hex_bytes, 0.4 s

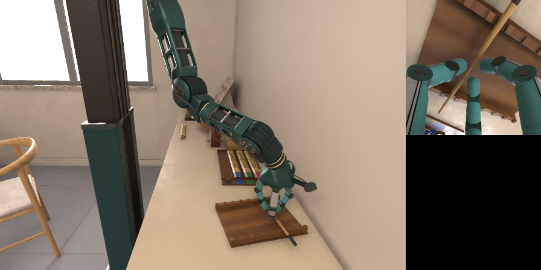R 206 421 514, 0 100 0, -98 0 -22, 20, tips 0 -18 153, 16 9 152, -16 9 152. Base. Camera 460, 0 35 94, 100 -1 0

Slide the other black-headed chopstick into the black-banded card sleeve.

800801828800800800E428008567EB7DD7EE8068227EC806800800800
